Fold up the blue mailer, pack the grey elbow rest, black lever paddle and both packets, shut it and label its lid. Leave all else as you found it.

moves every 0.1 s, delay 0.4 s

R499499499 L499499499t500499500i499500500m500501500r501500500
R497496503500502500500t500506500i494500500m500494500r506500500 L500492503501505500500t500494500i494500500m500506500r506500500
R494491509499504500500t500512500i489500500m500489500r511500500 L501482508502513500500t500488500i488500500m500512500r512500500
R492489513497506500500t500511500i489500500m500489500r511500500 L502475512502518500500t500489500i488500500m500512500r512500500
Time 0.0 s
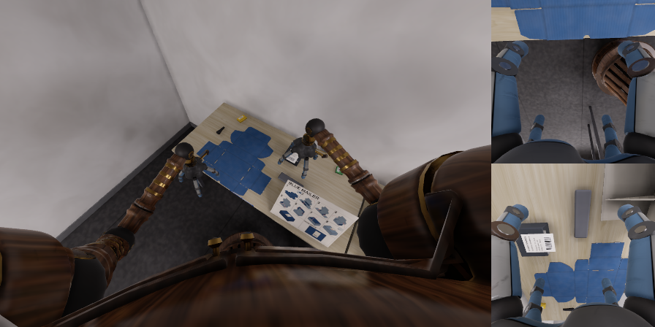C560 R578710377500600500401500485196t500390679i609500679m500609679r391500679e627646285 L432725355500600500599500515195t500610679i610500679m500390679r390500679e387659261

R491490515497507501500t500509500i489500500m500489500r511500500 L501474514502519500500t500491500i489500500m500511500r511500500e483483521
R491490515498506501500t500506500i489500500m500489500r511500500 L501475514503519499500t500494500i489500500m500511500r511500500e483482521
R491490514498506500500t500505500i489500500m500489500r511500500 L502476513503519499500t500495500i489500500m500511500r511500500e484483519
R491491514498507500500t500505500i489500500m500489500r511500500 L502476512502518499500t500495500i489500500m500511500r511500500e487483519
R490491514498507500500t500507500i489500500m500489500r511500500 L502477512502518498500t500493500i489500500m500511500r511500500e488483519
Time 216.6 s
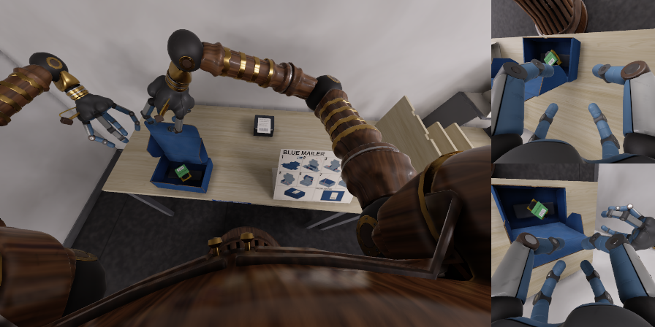C560 R429610362444582505452462579049t500465679i534500679m500534679r465500679e564587364 L370638366537588472426510433100t500560679i559500679m500441679r440500679e337573280

R502518497 L510484507e511484518
L505494502499500501500
hold
R500499499
hold
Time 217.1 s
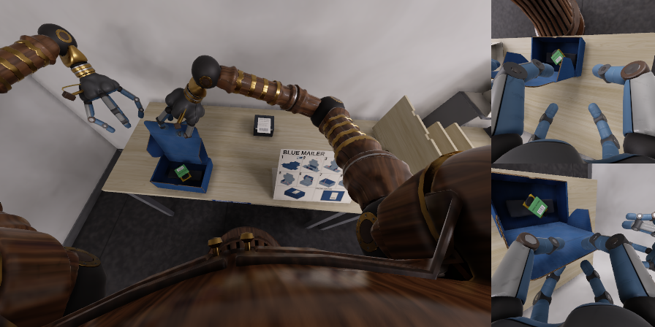C561 R430625366438579504454460579050t500465679i534500679m500534679r465500679e573603358 L377626374530588464425499434100t500560679i559500679m500440679r440500679e344557295

hold
L502498498
R502499500
hold
L501499498
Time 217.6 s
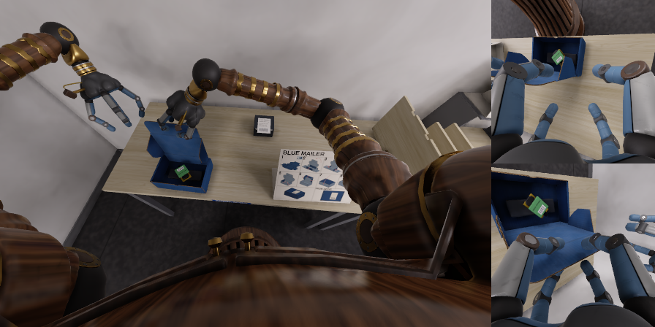C561 R430626366439579504454460579050t500465679i534500679m500534679r465500679e573603358 L378626374530588464425499434100t500560679i559500679m500440679r440500679e345557296

hold
hold
Rt500505500i496500500m500495500r505500500
hold
Rt500505500i495500500m500495500r505500500
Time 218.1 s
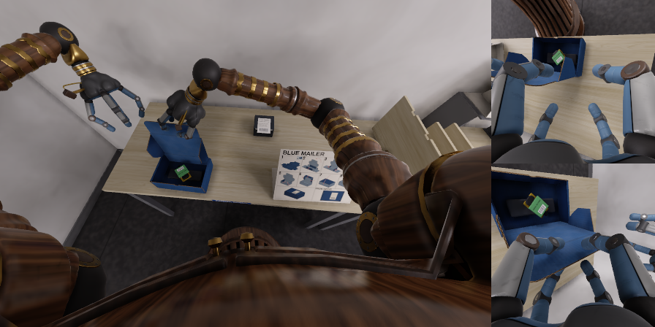C561 R430626366439579504454460579050t500465679i534500679m500534679r465500679e573603358 L378626374530588464425499434100t500560679i559500679m500440679r440500679e344557295

Rt500505500i495500500m500495500r505500500
Rt500505500i495500500m500495500r505500500
Rt500505500i495500500m500495500r505500500
Rt500505500i495500500m500494500r506500500
Rt500505500i495500500m500494500r506500500
Rt500505500i495500500m500494500r506500500
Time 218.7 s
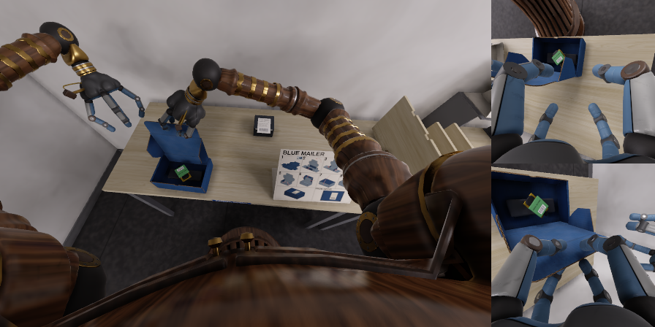C561 R430626366439579504454460579037t500472679i529500679m500528679r471500679e573603358 L378626374530588464425499434100t500560679i559500679m500440679r440500679e344557295

Rt500505500i495500500m500494500r506500500
Rt500505500i495500500m500494500r506500500
Rt500505500i494500500m500494499r506500499
Rt500505500i494500500m500493499r507500499
Rt500505500i494500500m500494500r506500500
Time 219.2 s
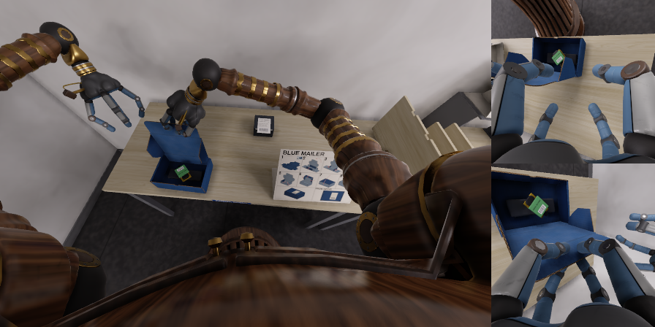C561 R430626366439579504454460579022t500479679i522500679m500521679r479500679e573603358 L378626374530588464425499434100t500560679i559500679m500440679r440500679e344557295

Rt500501500i494500500m500497500r501500500
Rt500503498i496500497m500496497r504500497
Rt500507495i491500493m500490493r510500493
Rt500511494i486500491m500485491r516500491
R501499497504500500500t500510494i486501492m501485491r515499491
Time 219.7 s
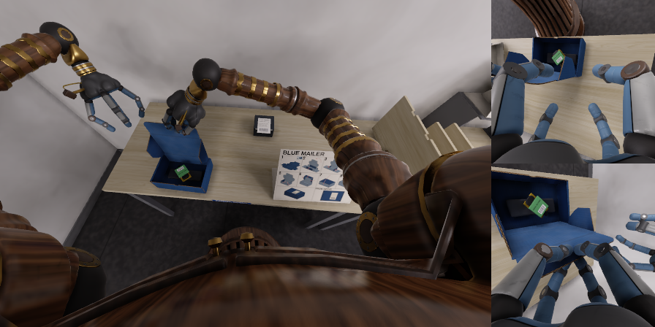C561 R430626366439579504454460579008t500486680i515500680m500514680r486500680e573603358 L378626374530588464425499434100t500560679i559500679m500440679r440500679e344557295

R501498495511500499500
R501499492517500498500
R500500489518500498500i488501493
R500501488518500498500e493491504
R500502489518500498500e490491504
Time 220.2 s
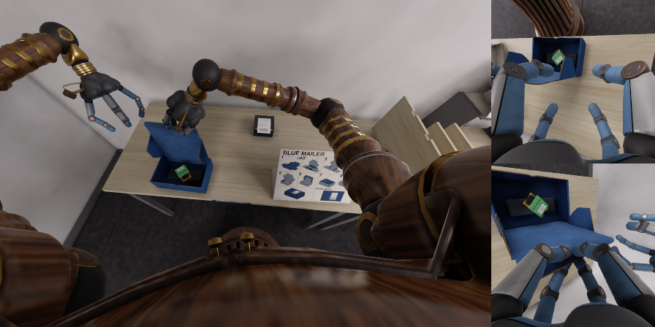C561 R430626366439579507454457577005t500488678i512500678m500512678r488500678e573602358 L378626374530588464425499434100t500560679i559500679m500440679r440500679e345557295

R500503489518500497500e489494504
R500505489518500497500i490500494m503484491e487496503
R500506489518500498500e487496502
R500509488518500498500
R500511488518500497500t499508496i489499493m506483490
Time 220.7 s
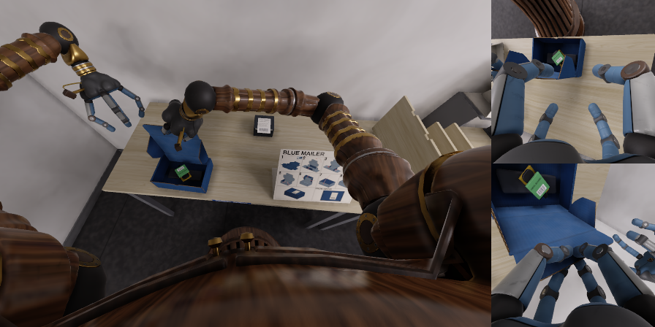C560 R430626362442575531452437561005t500488678i511501677m498513679r488500678e570598360 L378625374530588464425499434100t500560679i559500679m500440679r440500679e345557295

R499513490517500497500
R499516491517500497500t499506497m507482489e480500500
R499518492518501496500e478499501
R500519494518501496500e477501499
R500518494517500497500e479501498
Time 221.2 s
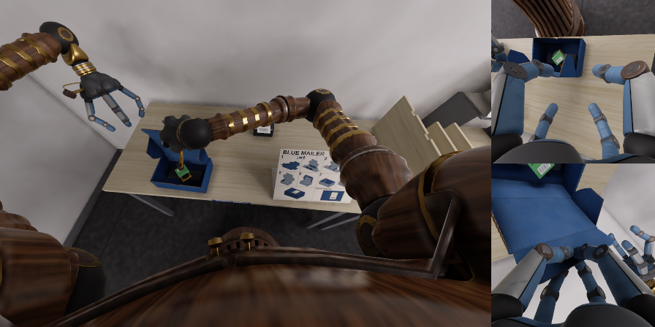C560 R429628357444562555449422537006t500490677i510502677m497515680r488502678e562597362 L378625374530588464425499434100t500560679i559500679m500440679r440500679e344557296

R500517495517500497500t499506497i488501493r513496493 L514500498
R500517496518500497500 L537501496e503501504
R500518497518501497500t499506497i487503493r513495493 L553503494e505501508
R501518499517501497500t500508495i487504492 L557503493e506505510
R501518501517500497500r512494493 L556504494e507507511
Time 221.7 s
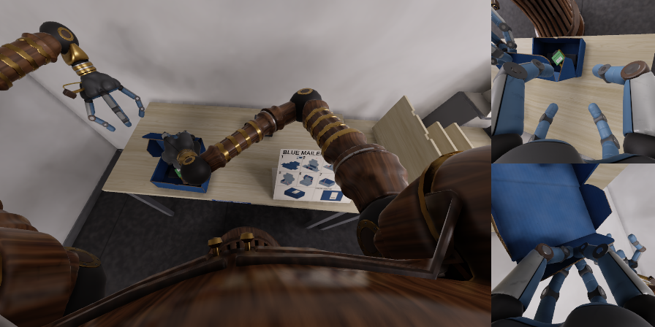C560 R429634353447543573446417510004t500489677i511500677m500513679r488502678e551596362 L378625374530588464425499434100t500560679i559500679m500440679r440500679e345557296

R500518502517500497500i486505491r512493493e484508494 L555505494e508506514
R501515501513501498500r512492493e491515493 L547510494e509508513
Ri486506491 L535518495e508513512
R501504501500500499500r513490493 L522523496e504516507
Ri485507491 L513525495e503518504
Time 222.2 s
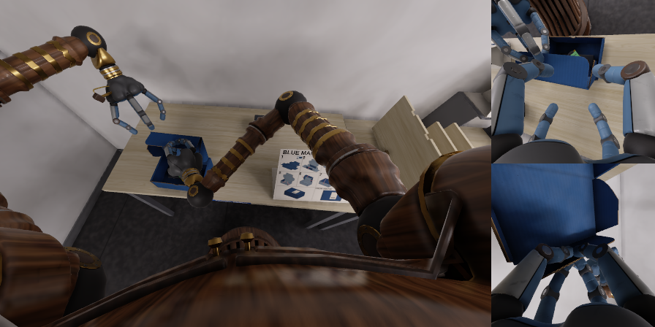C560 R429641353448518584442421482004t500489677i512500677m500513678r488503678e539597360 L403628372530588464425498434100t500560679i559500679m500440679r440500679e347558299

Rm504484491r512489494 L506519496e501513501
L503509498
Rr512489493
R501500500
Rm503486491
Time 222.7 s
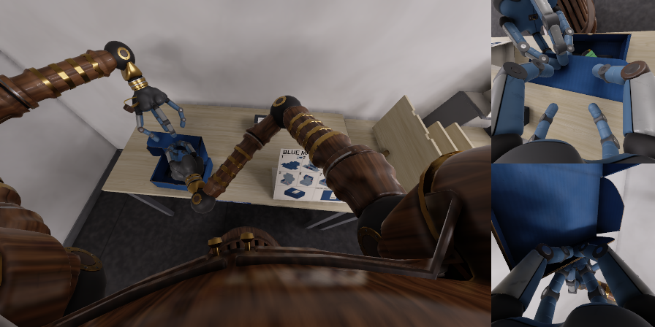C560 R429644353449509585441424472004t500490677i512500677m500513678r488504678e536600358 L419638369530588463425498434100t500560679i560500679m500440679r440500679e349564303

Rt500504498i492504496m501493496r506496497 Lt500499500
Rt500499500i499500500m500499500r501500500
Ri501500500m500501500r499500500
Rt500499500i502500500m500501500r498500500
R500499500500500500500t500499499i502501499m500502499r497500499 Lt500498500
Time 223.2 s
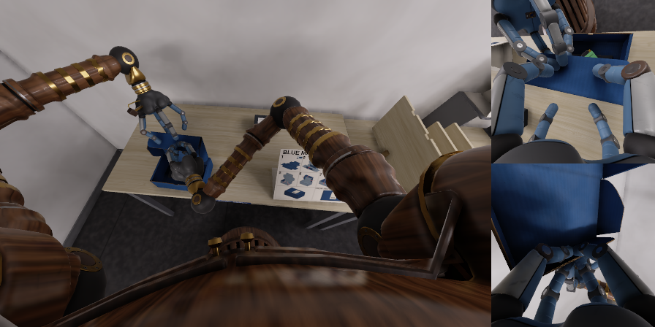C560 R429644353449509585440425472004t500489678i512498678m501512678r488504678e536601358 L420640369529588463425497434100t500561679i560500679m500440679r440500679e350564304

Rt500498499i503501499m500503499
Rt500492500i510502500m500509500r490498500
Rt500488501i516503501m499512501r488497501
hold
Ri506501501r494498501
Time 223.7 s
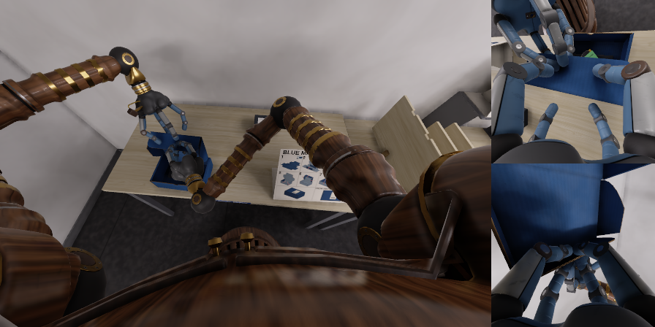C560 R429644353449510585440425473010t500485678i515497678m501515678r485504678e536601358 L420640369530588463425498434100t500561679i560500679m500440679r440500679e350564303

Rt500498500i500500501
Rt500499500i498500500 Lt500497499
R501501491e502511496
R499503478e503530488
R496507468497499501500e506545480
R494509466492499503500e511551476 Lt500498500
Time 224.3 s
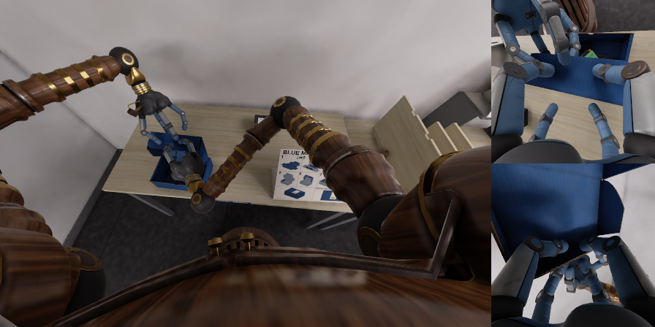C560 R429644353449510585440425473033t500474679i529500679m500527679r473501679e536601358 L420640369530588463425498434100t500560679i560500679m500440679r440500679e350564303

R494508468488498505500e512545477
R494506470485496507500
R502505477483496507500
R501498501500500500500 L502500500500500500500
hold
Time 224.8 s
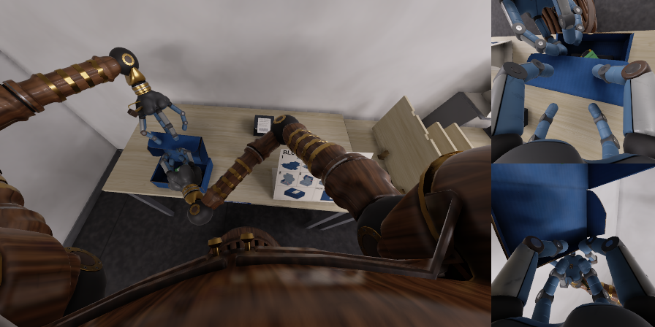C560 R427648341448514584442422477034t500473679i528500679m500527679r473501679e539618350 L420640369530588463425498434100t500560678i560500679m500440679r440500679e350565303

Lt500498500
hold
hold
L501499500
R501500500
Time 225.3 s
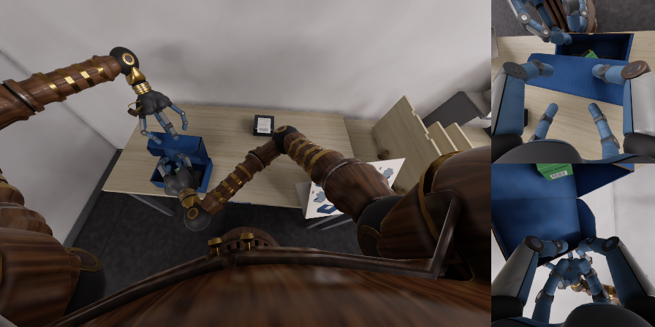C560 R425648337447520582444419483034t500473679i528500679m500527679r473501679e540624347 L420640369530588463425497434100t500560679i560500679m500440679r440500679e350564304

L501500500
Re502498500 Lt500499500e501501501
Re502496499 Le501499502
R501500499e502494499 L501500499e501498502
Re502493498 Le501498502
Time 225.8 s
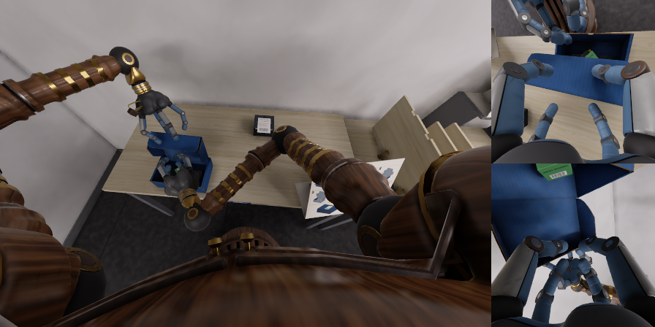C560 R425648337447519582444419483034t500473679i528500679m500527679r473501679e540624347 L420640369530588463425498434099t500559679i560500679m500440679r440500679e350564304

Re502492498 Lt500500501e502498502
Re502491498 Le502497502
Re502490497 Le502496502
Re502488497 Le502495502
Re502487497 Le503494502
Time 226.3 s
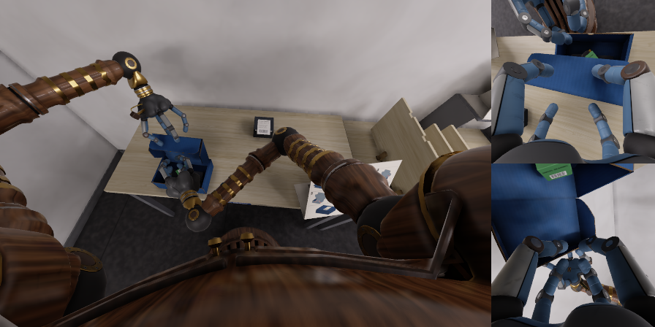C560 R425653337446519582445419483034t500473679i528500679m500527679r473501679e540625346 L420645369530588463425498434099t500559679i560500679m500440679r440500679e350567304

Re502487496 L501501499t500499499e503494502
Re502486496 Le503494502
Re502486496 Lt500500499e503493502
Re501486495 Le503493502
Re501486495 Le504493502
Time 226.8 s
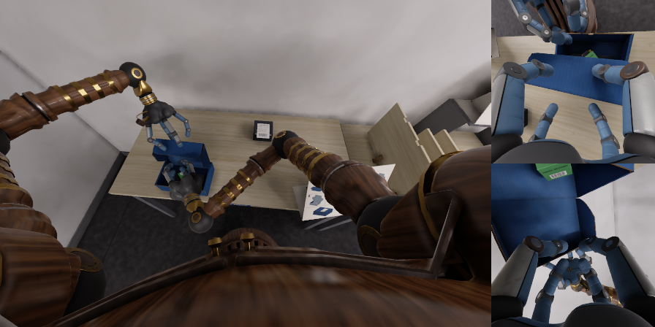C560 R425661337446519582445419483034t500473679i528500679m500527679r473501679e541629344 L420653369530588463425498434099t500560680i560500679m500440679r440500679e351572304

Re501485495 Le504493502
Re500485495 Le504492502
Re500485495 Le505492503
Re500485495 Le505493502
Re500485495 Le505493502
